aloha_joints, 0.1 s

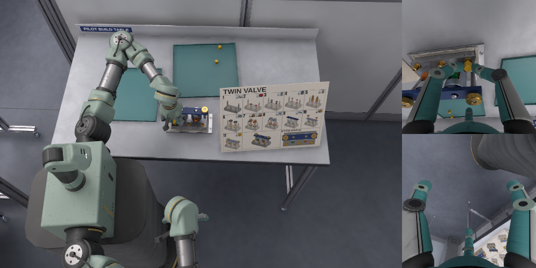R joints 105 37 -77 126 -111 125 139, 355 -140 186, 0 0 -100, 0 100 0, 142, tips 0 -82 147, 71 41 147, -71 41 147. L joints 117 76 -113 138 -125 111 -140, 322 362 72, 4 10 -99, -96 -26 -7, 80, tips 0 14 148, 16 -9 148, -97 -56 127. Torso joints 333. Base. Camera 412 -413 1436, 1 45 -89, 100 -7 -2
[2.033, 1.332, -1.969, 2.416, -2.179, 1.938, -2.439, 0.57, 0.000, 0.014, 0.148, 0.016, -0.009, 0.148, -0.097, -0.056, 0.127, 1.826, 0.647, -1.338, 2.207, -1.936, 2.179, 2.427, 1.00, 0.000, -0.082, 0.147, 0.071, 0.041, 0.147, -0.071, 0.041, 0.147, 0.333, 0.000, 0.000, 0.000]

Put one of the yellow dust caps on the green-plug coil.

[2.013, 1.333, -1.976, 2.416, -2.191, 1.917, -2.428, 0.54, 0.000, 0.012, 0.147, 0.014, -0.007, 0.146, -0.098, -0.056, 0.127, 1.826, 0.647, -1.339, 2.207, -1.936, 2.179, 2.427, 1.00, 0.000, -0.082, 0.147, 0.071, 0.041, 0.147, -0.071, 0.041, 0.147, 0.333, 0.000, 0.000, 0.000]
